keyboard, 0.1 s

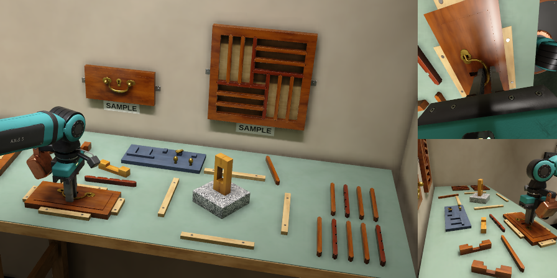R -345 884 1312, 0 100 0, -18 0 -98, 14. Camera 1777, 2 46 89, 100 -5 0

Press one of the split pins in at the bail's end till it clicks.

> r3 z8
